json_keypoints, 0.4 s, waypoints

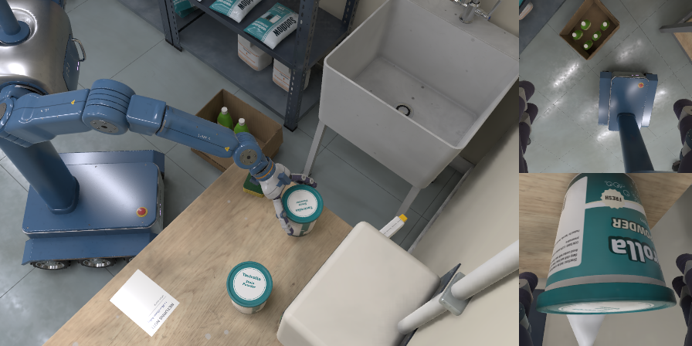R 789 -428 104, 60 -32 -74, 47 88 0, 126, tips 0 -75 145, 12 74 147, -12 73 146. L 547 226 321, 0 0 -100, 0 -100 0, 126, tips 0 75 145, 12 -74 147, -12 -74 147. Camera 613 -935 1223, 6 48 -88, 100 -7 3
{"right": {"points": [716.7, -389.9, 192.6, 754.4, -492.5, 104.3, 822.7, -363.3, 104.4], "thumb": [0.0, -74.8, 145.4], "index": [11.5, 73.9, 146.8], "middle": [-11.5, 73.2, 146.5]}, "left": {"points": [547.4, 225.5, 441.1, 547.1, 152.5, 321.1, 547.1, 298.6, 321.1], "thumb": [0.0, 75.2, 145.4], "index": [11.5, -74.1, 146.5], "middle": [-11.5, -74.1, 146.5]}}

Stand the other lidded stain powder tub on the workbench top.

{"right": {"points": [716.9, -390.0, 192.5, 759.3, -483.8, 104.4, 818.3, -372.8, 104.3], "thumb": [0.0, -61.5, 145.9], "index": [11.5, 60.4, 147.2], "middle": [-11.5, 59.8, 146.9]}, "left": {"points": [547.6, 225.3, 440.8, 547.5, 152.3, 320.8, 547.5, 298.4, 320.8]}}
